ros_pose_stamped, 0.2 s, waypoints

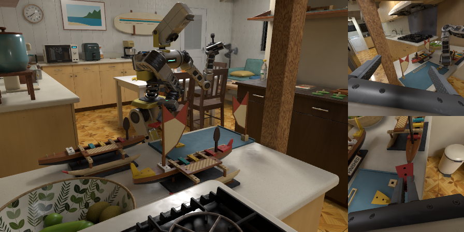R 263 -326 874, -1 -79 -62, -100 1 0, 7. L 311 239 1211, 57 -82 -7, -77 -50 -38, 110. Base. Camera 1042 -1322 1276, -54 79 -29, 82 57 0
right_pose: {position: {x: 0.2628, y: -0.3264, z: 0.8742}, orientation: {x: 0.632, y: -0.640, z: 0.308, w: 0.309}}
right_gripper: {position: 0.0072}
left_pose: {position: {x: 0.3106, y: 0.2387, z: 1.2111}, orientation: {x: 0.568, y: -0.460, z: 0.655, w: 0.192}}
left_gripper: {position: 0.1100}
base: {forward: 0.0000, left: 0.0000, turn_left: 0.000}

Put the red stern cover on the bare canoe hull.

right_pose: {position: {x: 0.2550, y: -0.3670, z: 0.8773}, orientation: {x: 0.579, y: -0.686, z: 0.284, w: 0.337}}
right_gripper: {position: 0.0000}
left_pose: {position: {x: 0.3108, y: 0.2384, z: 1.2110}, orientation: {x: 0.568, y: -0.460, z: 0.654, w: 0.192}}
